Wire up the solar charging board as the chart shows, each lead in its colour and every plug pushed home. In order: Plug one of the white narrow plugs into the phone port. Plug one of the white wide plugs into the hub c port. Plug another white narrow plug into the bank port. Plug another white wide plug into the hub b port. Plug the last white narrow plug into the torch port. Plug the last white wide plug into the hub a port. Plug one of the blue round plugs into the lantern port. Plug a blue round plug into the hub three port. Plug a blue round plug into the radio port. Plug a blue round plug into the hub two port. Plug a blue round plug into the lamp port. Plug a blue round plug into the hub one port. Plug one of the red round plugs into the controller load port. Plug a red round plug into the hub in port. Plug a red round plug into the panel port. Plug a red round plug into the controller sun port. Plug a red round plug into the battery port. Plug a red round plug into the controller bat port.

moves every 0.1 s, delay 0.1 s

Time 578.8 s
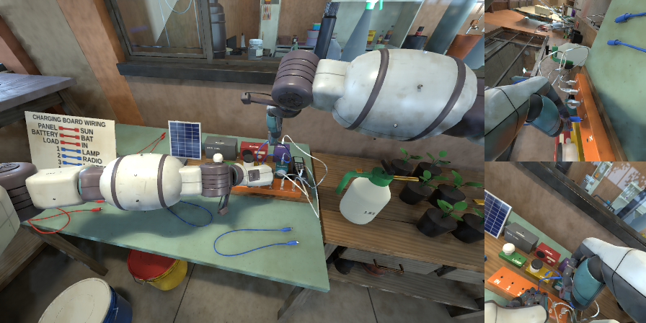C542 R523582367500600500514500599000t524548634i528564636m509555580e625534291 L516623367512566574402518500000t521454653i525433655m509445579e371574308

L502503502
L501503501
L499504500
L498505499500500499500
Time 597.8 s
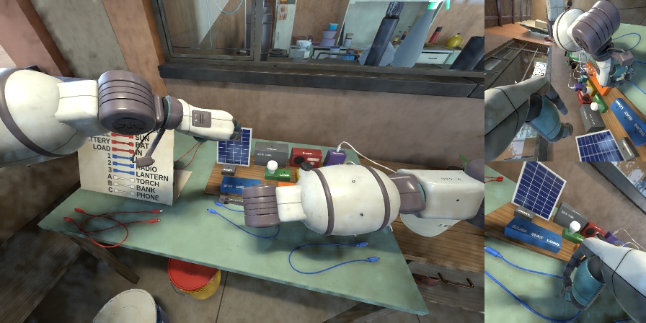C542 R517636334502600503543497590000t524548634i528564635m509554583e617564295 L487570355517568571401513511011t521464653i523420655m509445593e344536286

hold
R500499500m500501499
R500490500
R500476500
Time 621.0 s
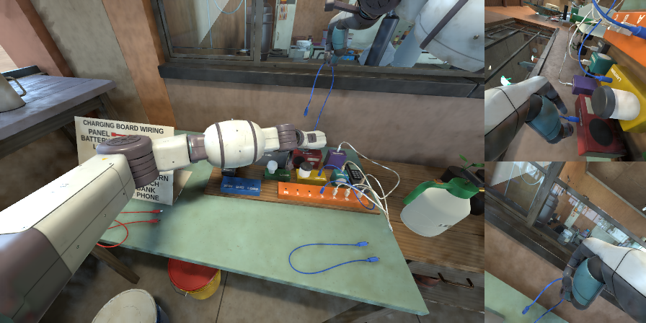C542 R569533406504595530515470594000t524548634i528564635m509555580e635523280 L572614404519567572403526501013t522465653i523419655m509446593e428573332

Li500501500
hold
L498495494
R500500499 L495488486500499501500
R501505490498500500500 L493481476
R501512478496500500500 L493477468
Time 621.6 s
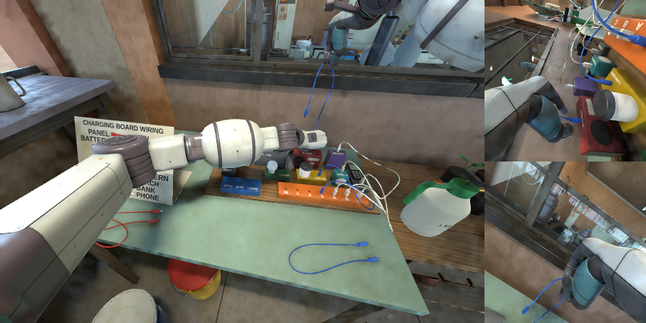C542 R569533406504595529515470594000t524548634i528564635m509555580e635523280 L571611400518567572403525500012t522465653i523419655m509446593e426572331

R503520466494501500500 L492478462500502501500
R504525458493501501500e518506479 L491479460500504503500e481483501
R505528454491500501500e520506476 L490481458500505504500e481477502
R505528452490500501500e519507475 L490483457500506504500e482479501
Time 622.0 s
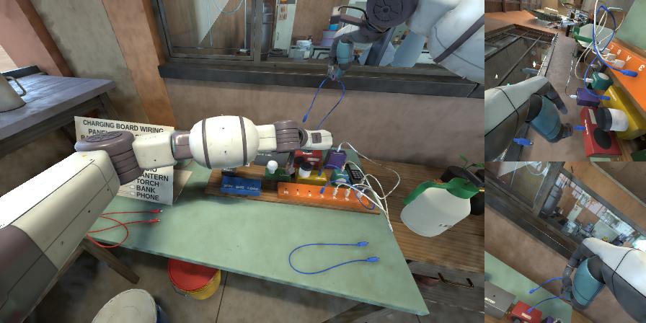C542 R570541391504597522516478596000t524548634i528564635m509555580e640526274 L567602385519567572403523504012t522465653i523419655m509446593e419569331

R504527453490500502500e518507476 L490487456499506504500
R504527455491500502500 L490488457499506505500
R504525458492500501500 L490490458500506505500
R504524462492500501500 L491493460499505504500
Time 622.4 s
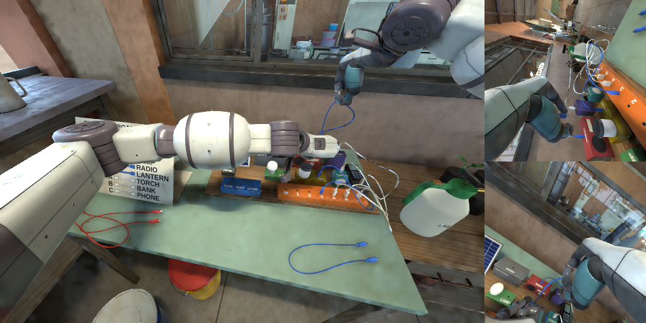C542 R571555370502600510516490598000t524548634i528564635m509555580e649531262 L562597366521568571402517513012t522465653i523419655m509446593e411562331

R503518469493500501500 L493493465499504504500
R502516474493500501500 L493494470499504503500
R502512480e506500489 L495496475500504503500
R501509485496500500500 L496497479500503502500e497492501
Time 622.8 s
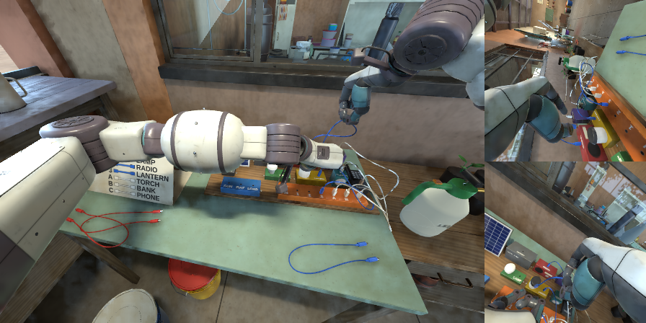C542 R572561359500600502516498599000t524548634i528564635m509555580e652533257 L559594354522568569403514518012t522465653i523419655m509446593e409559331

R501505491 L498497487
hold
L499501499499500501500
L500501500
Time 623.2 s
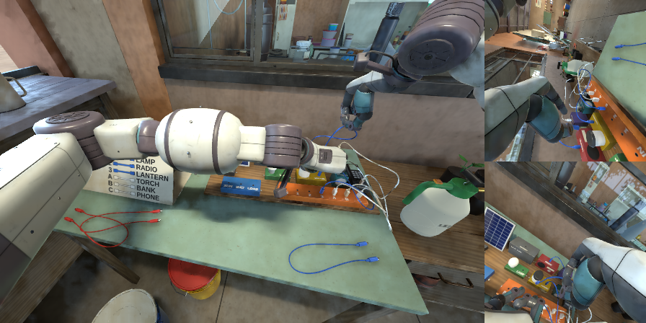C542 R572562356501600500516500599000t524548634i528564635m509555580e654532255 L559593349523569569403512520012t522465653i523419655m509446593e408557331

hold
hold
hold
hold
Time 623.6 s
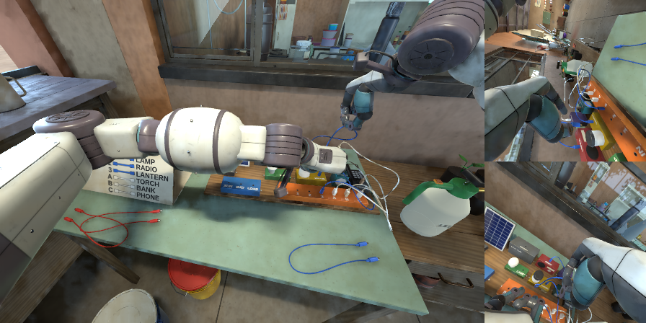C542 R572562356501600500516500599000t524548634i528564635m509555580e653532255 L559593349522569569403512519012t522465653i523419655m509446593e408556331

hold
hold
hold
hold
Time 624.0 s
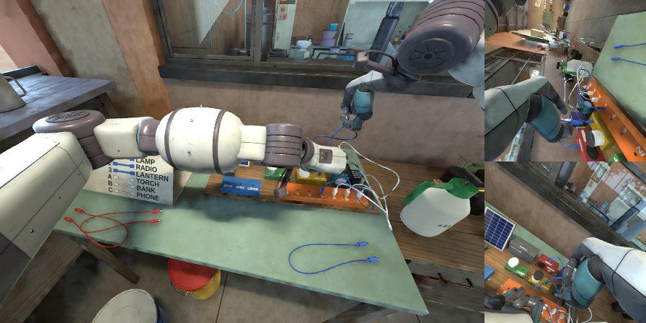C542 R572562356501600500516500599000t524548634i528564635m509555580e653532255 L559593349522569569403512519012t522465653i523419655m509446593e408556331

hold
hold
hold
hold
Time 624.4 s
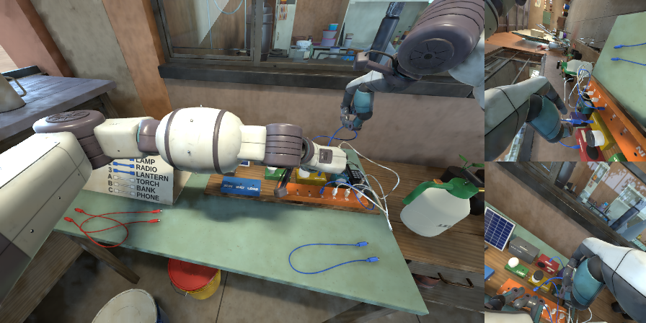C542 R572562356501600500516500599000t524548634i528564635m509555580e653532255 L559593349522569569403512520012t522465653i523419655m509446593e408556331

hold
hold
hold
hold
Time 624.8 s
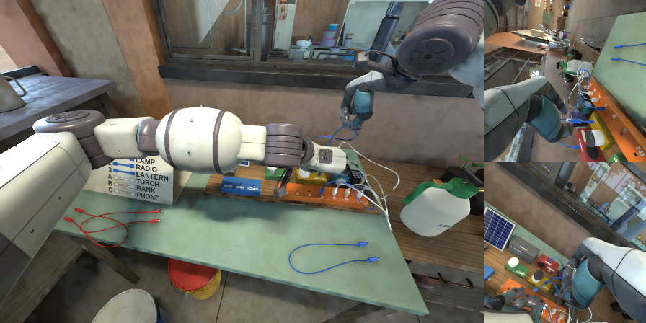C542 R572562356501600500516500599000t524548634i528564635m509555580e653532255 L559593349522569569403512520012t522465653i523419655m509446593e408556331

hold
hold
L505503503501500500500
L510505507502500500500
L512508510503501501500
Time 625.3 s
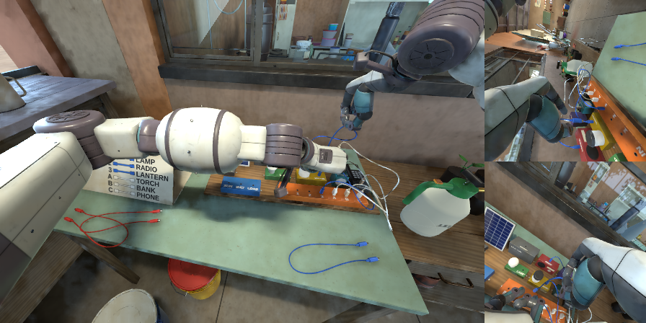C542 R572562356501600500516500599000t524548634i528564635m509555580e654532255 L559593350522569569403512520012t522465653i523419655m509446593e409557331

L511509512503501501500
L508510512503500501500
L504509510
L502507508502500500500
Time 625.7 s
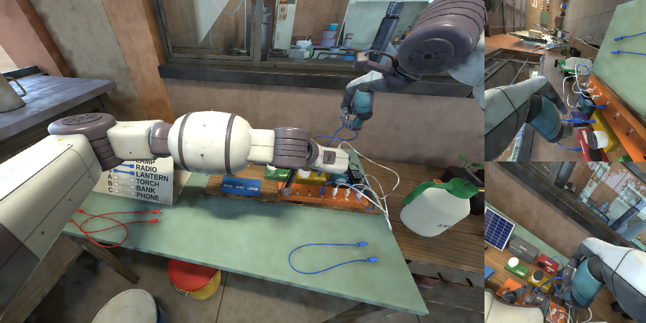C542 R572562356501600500516500599000t524548634i528564635m509555580e653532255 L564597354522566572403510521012t522465653i523419655m509446593e413559332

L501506507
hold
L501501501
hold
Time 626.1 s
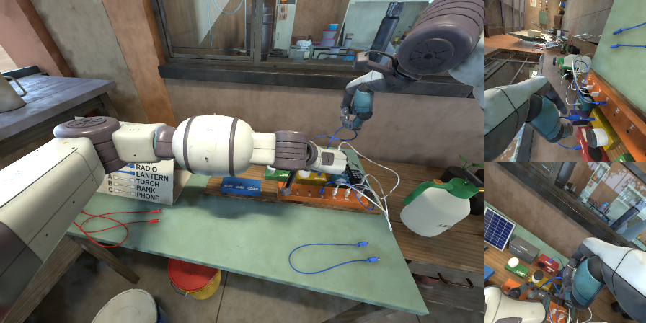C542 R572562356501600500516500599000t524548634i528564635m509555580e653532255 L564599357522565573403509521012t522465653i523419655m509446593e414560332

hold
hold
Lt500497500i500502500
L501501499t500496500i501504500
Lt500496500
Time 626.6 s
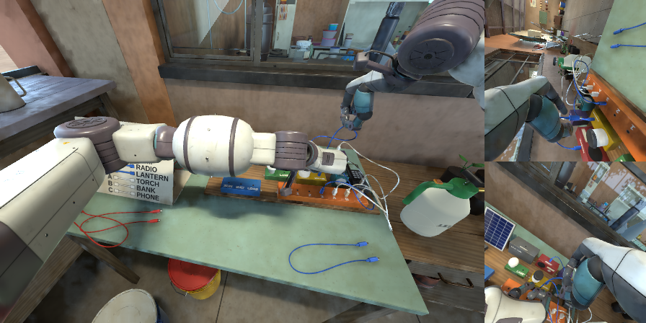C542 R572562356501600500516500599000t524548634i528564635m509555580e653532255 L565599357522565573403509521010t522463653i523420655m509446593e414561332

Lt500496500i501504500
Lt500496500i500504500
hold
Lt500496500i500504500
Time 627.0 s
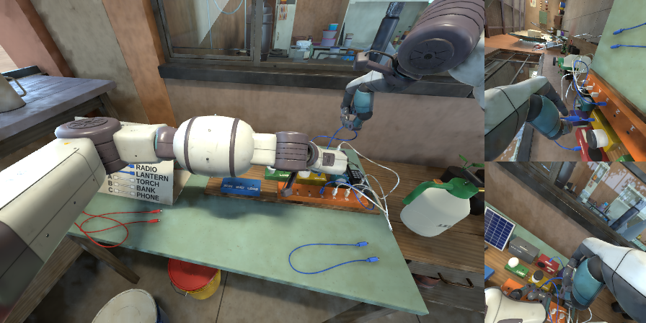C542 R572562356501600500516500599000t524548634i528564635m509555580e653532255 L565599357522565573403509521002t522458653i524426655m509446593e414561332

Lt499496500i500504500
Li500504500
Lt500496500i501504500
Lt500496500i500504500
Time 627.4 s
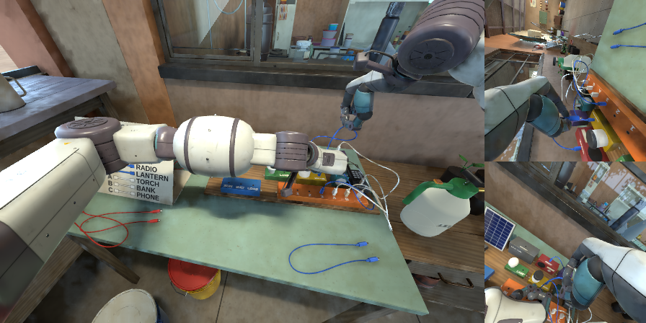C542 R572562356501600500516500599000t524548634i528564635m509555580e653532255 L565599357522565573403509521000t521455653i524429655m509446593e414561332

Lt500499500i500501500
Lt501495498i501506498m500500498
Lt501491497i502510497m500501496
Lt501490497
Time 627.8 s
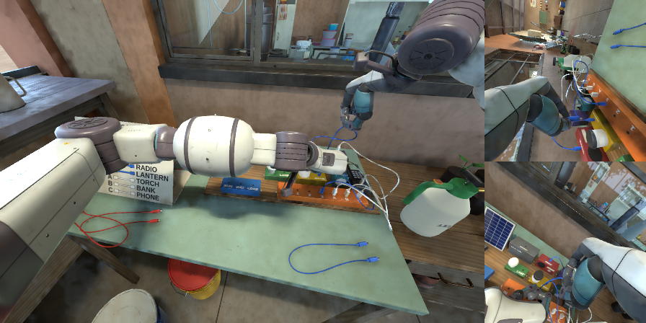C542 R572562356501600500516500599000t524548634i528564635m509555580e653532255 L565599357522565573403509521000t521453653i525431655m509446592e414561332

Lm500500496
Lm500500496
Li501509497m500500496
Lm500500496
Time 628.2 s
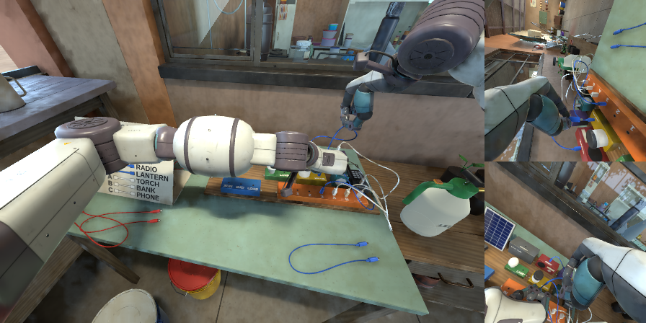C542 R572562356501600500516500599000t524548634i528564635m509555580e653532255 L565599357522565573403509521000t521452653i525433655m509446586e414561332

Lm500500496
Lm500500496
Lm500500496
hold
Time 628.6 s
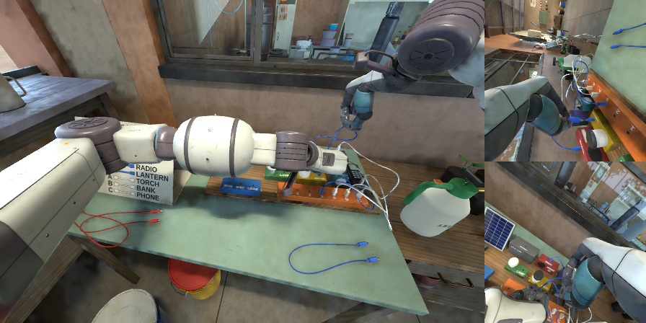C542 R572562356501600500516500599000t524548634i528564635m509555580e653532255 L565599357522565573403509521000t521452653i525433655m509446581e414561332

Lm500499498
hold
hold
hold
hold
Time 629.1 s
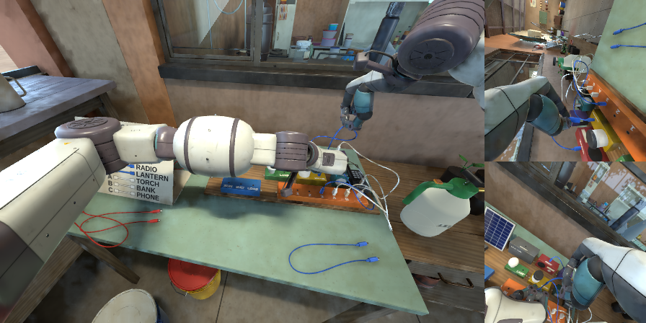C542 R572562356501600500516500599000t524548634i528564635m509555580e653532255 L565599357522565573403509521000t522452653i525433655m509445579e414561332

hold
hold
hold
hold
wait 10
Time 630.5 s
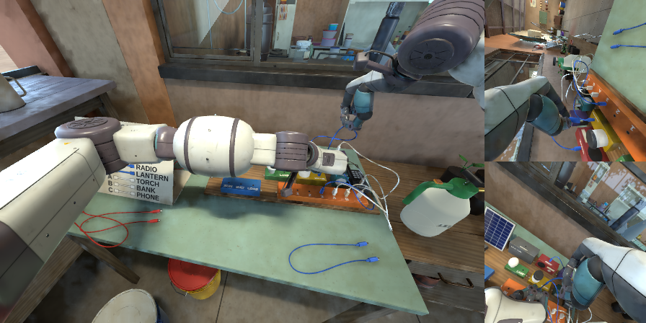C542 R572562356501600500516500599000t524548634i528564635m509555580e653532255 L565599357522565573403509521000t521452653i525433655m509445579e414561332

hold
R499514499 L499509500
R498529499 L497519499499500498500
R498542498 L497528499498500497500e493522494
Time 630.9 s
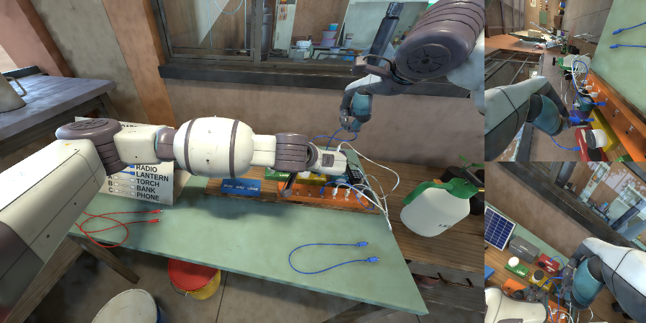C542 R572566356501600500516500599000t524548634i528564635m509555580e654532255 L565602357522565573403509521000t521452653i525433655m509445579e414562332

R498542499 L497529500498500497500
R498536498e502513497 L498528499498501497500
R498528499e502509497 L498526499498501497500
R499522499e501506498 L499521500499500498500
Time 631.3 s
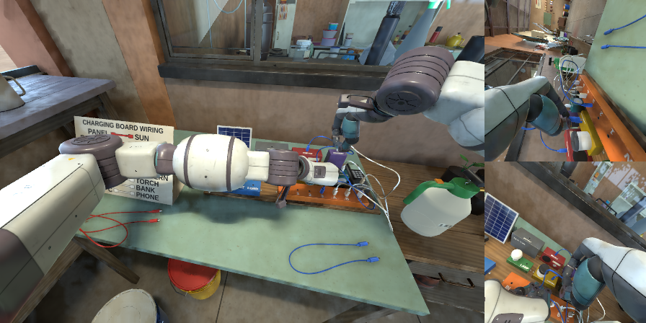C542 R571581355501600500516500599000t524548634i528564635m509555580e654538253 L564612356525567570403514521000t521452653i525433655m509445579e411570329

R499518500 L499517500499500498500
R500514500 L500515499
R500510500 L500510500499500499500
L500505500
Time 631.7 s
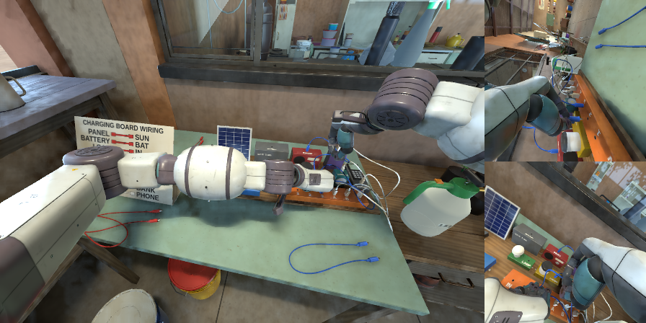C542 R571588355501600500516500599000t524548634i528564635m509555580e655541253 L563620356526567569404517521000t521453653i525432655m509445579e410577326

hold
R500500500
hold
hold
L499502500501500499500
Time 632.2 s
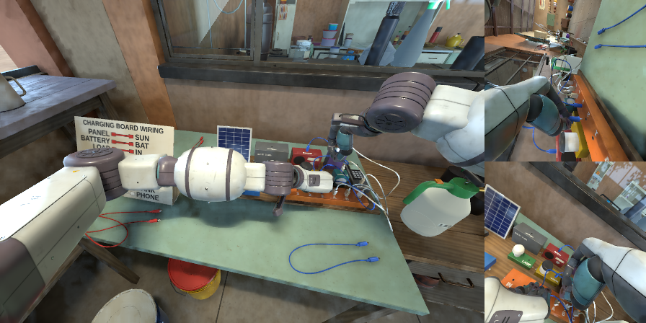C542 R571589355501600500516500599000t524548634i528564635m509555580e655542253 L563621356527567569404517520000t521453653i525432655m509445579e410578326

L499504499501500498500
L498505498501500498500
L499503498501500498500
L500503499
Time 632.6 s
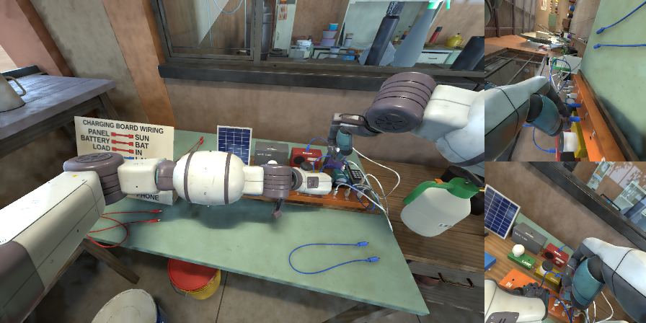C542 R571589355501600500516500599000t524548634i528564635m509555580e655542253 L563622355528566570404519521000t521453653i525432655m509445579e409581325

L501502500501500499500
L502502501
L502503502
L502503502
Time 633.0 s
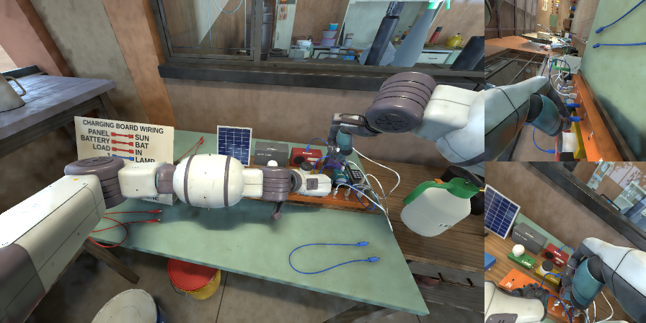C542 R571589355501600500516500599000t524548634i528564635m509555580e655542253 L563623356529565570404520521000t521453653i525432655m509445579e409583324

L502503502
L501503501
L499503500500500499500
L497505499499500498500
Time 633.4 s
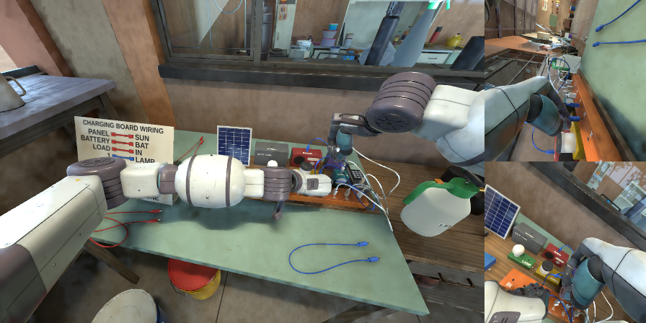C542 R571589355501600500516500599000t524548634i528564635m509555580e655542253 L564624356529565570404520521000t520453653i525432655m509445579e409584324

R500500500 L497505498499500498500
L498504499
L499504500500500499500
hold
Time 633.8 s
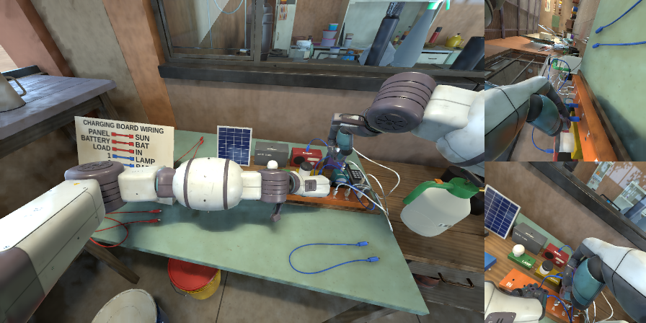C542 R571589355501600500516500599000t524548634i528564635m509555580e655542253 L563624356530565570405522521000t520453653i525432655m509445579e408586322

hold
hold
L500504500t503489497i502511496m500499500
L500506500501500500500t503487496i502513495
L500507500
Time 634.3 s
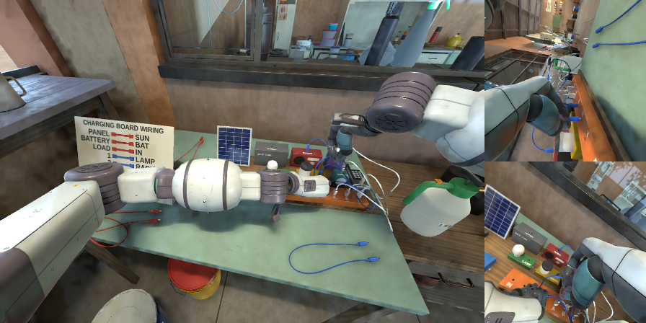C542 R571589355501600500516500599000t524548634i528564635m509555580e655542253 L563625356531564570405523521000t520452653i524432655m509445579e407587322

L500508500500500500500
L500508501
L499509502499500499500
L499510502
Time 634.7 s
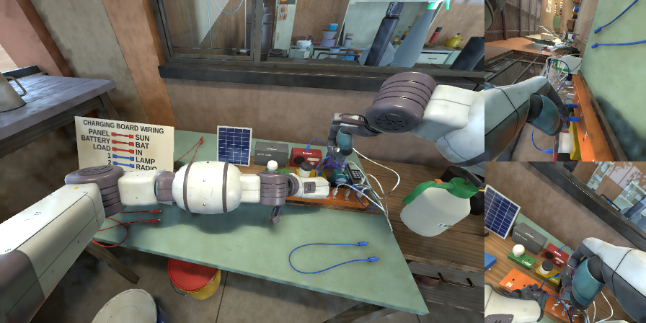C542 R571589355501600500516500599000t524548634i528564635m509555580e655542253 L563625355532563571405524521000t518451652i524431655m509444579e407588321

L498510502499500499500
L498508501499500498500
hold
L500505501500499501500
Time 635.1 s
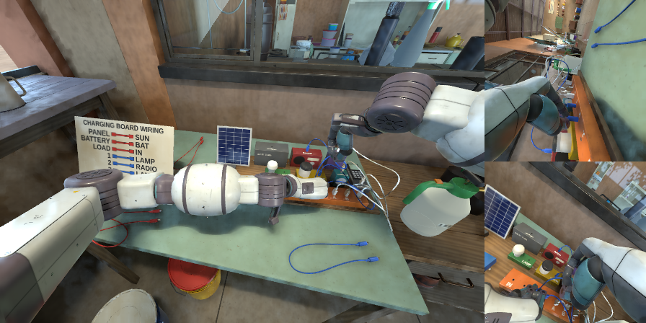C542 R571589355501600500516500599000t524548634i528564635m509555580e655542253 L563627355534563570406527521000t518450652i524430655m509444579e406591319

L501504501500499504500
hold
L500504501500500502500
hold
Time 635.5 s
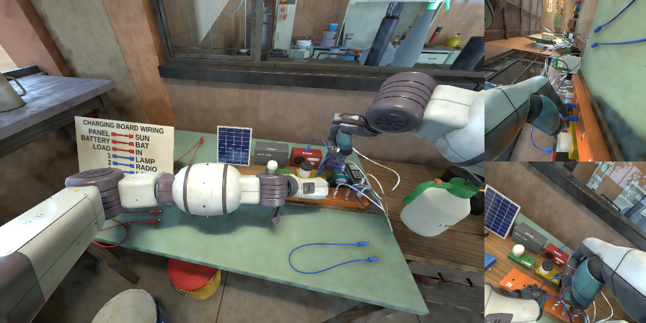C542 R571589355501600500516500599000t524548634i528564635m509555580e655542253 L563627356532563571405524521000t518450652i524430655m509444579e407590320

hold
L500503501e501495502
L500501501e501494503
Le500496502
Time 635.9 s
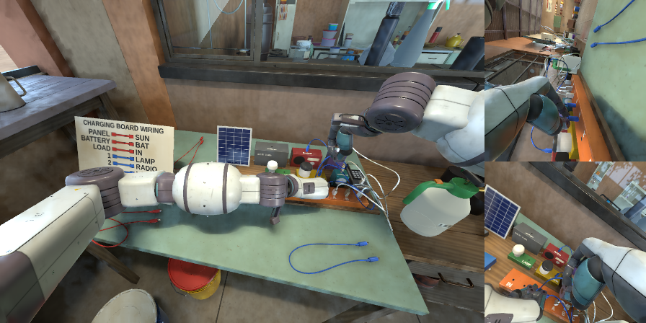C542 R571589355501600500516500599000t524548634i528564635m509555580e655542253 L563627356532563571405524521000t519450652i524430655m509444579e407589321

hold
hold
hold
L500500500
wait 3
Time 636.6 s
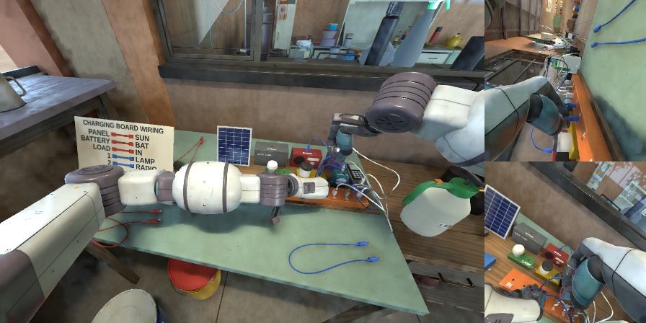C542 R571589355501600500516500599000t524548634i528564635m509555580e655542253 L563626355531564571405524521000t519451652i524430655m509444579e407588321

L500500500
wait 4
Lt503492497i502512496m500500501
Lt503501499i501502498m500502504
Lt502511501i499492500m500502511
Lt502513501i499489500m500501507
Lt502513501i498489500m500500505
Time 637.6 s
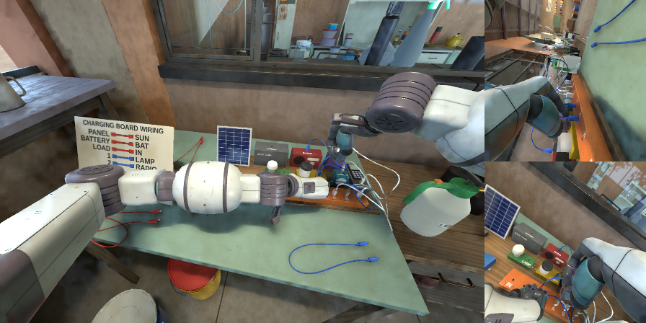C542 R571589355501600500516500599000t524548634i528564635m509555580e655542253 L563626355531564571405524521000t521456653i524427655m509446586e407588321

Lt500506500i499494500m500500503
Lt500501500i499498500
Lm500500503
Li500501500m499500503
Lm499499502
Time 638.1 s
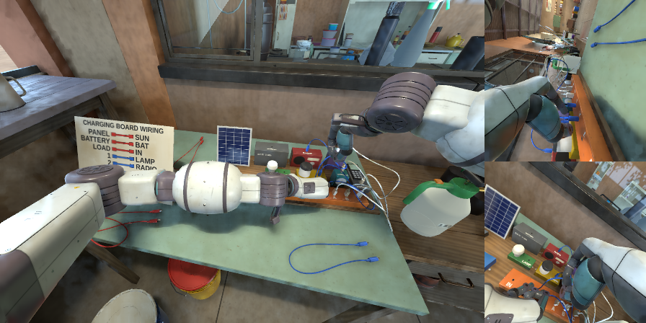C542 R571589355501600500516500599000t524548634i528564635m509555580e655542253 L563626355531564571405524521012t521465653i523419655m509446591e407588321

R503502502 L498498494
R509504504 L495495485
R514506506 L492492476
R518507507 L490489470
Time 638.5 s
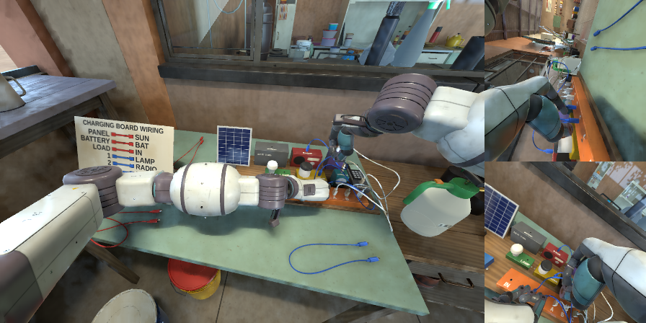C542 R573590356501600500516500599000t524548634i528564635m509555580e655542252 L562625352531564571405524521011t521464653i523419655m508446592e406588320

R519509508 L490489470
R518509508 L491489473e492499497
R516508508 L493491477
R515507507 L494493481
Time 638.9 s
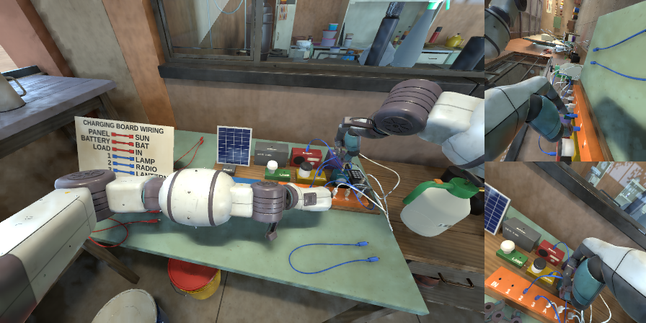C542 R581593359501600500516500599000t524548634i528564635m509555580e656544249 L558620340531563571405524521011t521464653i523419655m508446592e402590319

R513506506 L496496487
R511505504
R506503503
R503502502
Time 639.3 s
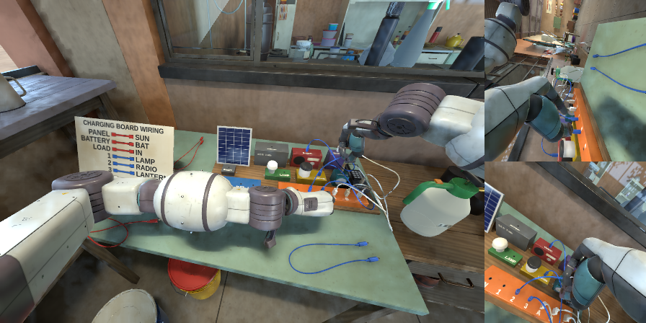C542 R586596361501600500516500599000t524548634i528564635m509555580e657545247 L556619336531563571405524521011t521464653i523419655m508446592e401590318

hold
L499500500
hold
Rt501501500i500499500m500500501 L492497500
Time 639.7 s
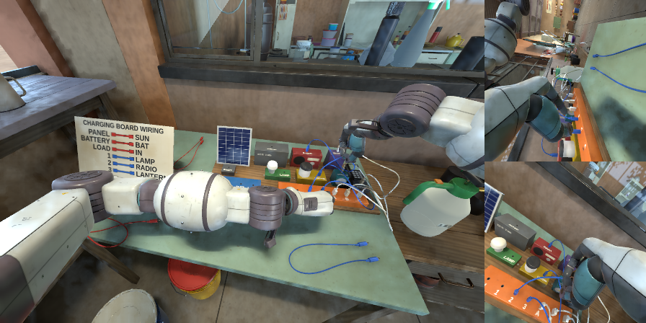C542 R586596362501600500516500599000t524548634i528564635m509555580e657545247 L556619336531564571405524521011t521464653i523419655m508446592e401590318

Rt499488507i497514507m500499506 L481494501
Rt498476509i495530510m500501509 L468489503
Rt497473509i495533509m500500508 L459486503499499501500e461476491
Rt497480505m500500507 L454484504499499502500e457470489
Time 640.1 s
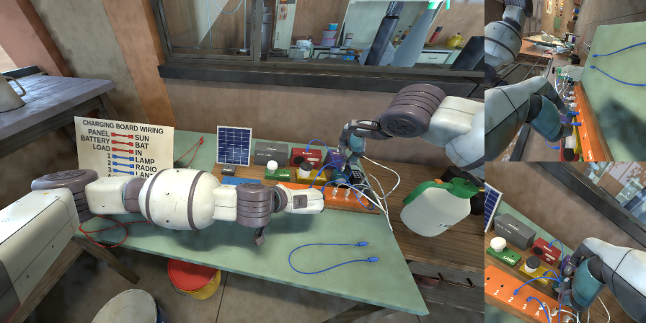C542 R586596362501600500516500599017t522532642i524584644m509555587e657545247 L547616337531564571405524520011t521464653i523419655m508446593e393587316

Rm500499505 L452483504499499502500e455469485
L451483504499498503500e455469482
L451482504499498503500e456467479
Rt501499500 L452479505499498503500e457466477
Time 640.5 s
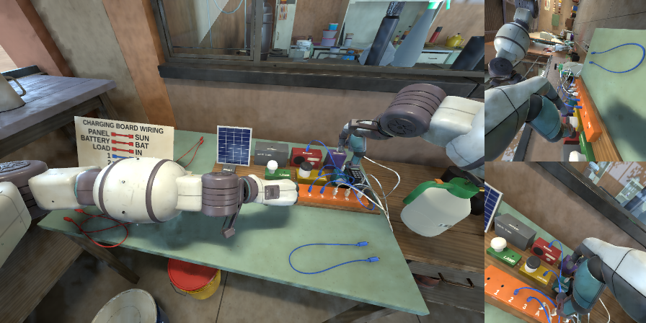C542 R586596362501600500516500599039t520517645i522599646m509554593e657545247 L527609338527565571404521518011t521464653i523419655m508446593e375575310

Rt502499500 L454476508499498502500e460463476
L458472511499498502500e465460478
Rt501500500 L462466514499498503500
L466462515499498503500
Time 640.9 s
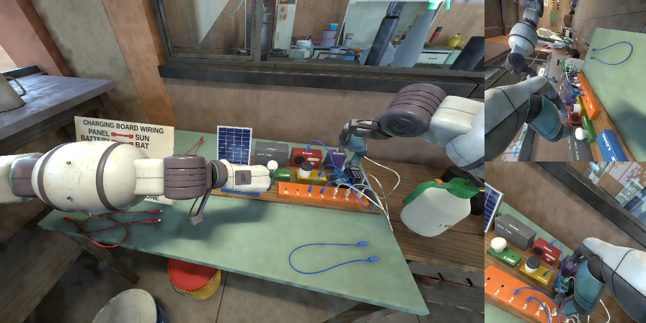C542 R586595362501600500516500599040t522517645i522599646m509554593e657545247 L509598342524566571403518516011t521464653i523419655m508446593e359560301

L469460517499498503500
R500494500 L472462517499498503500
R500484500e501491499 L474465516499498502500
R500473500e500487501 L477469514499498502500
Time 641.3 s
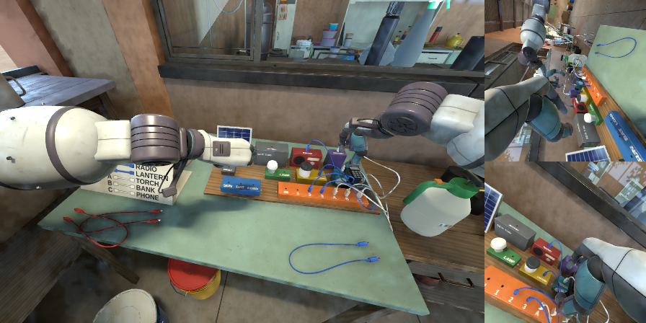C542 R586594362501600500516500599039t522517645i522599646m509554593e657545247 L496583349520568571402515513011t521464653i523419655m508446593e349545293

R500465500e500486501 L479473512
R500462500e499487503 L482478510500499502500
R500459501 L485480509
R500461501 L491488505500499501500
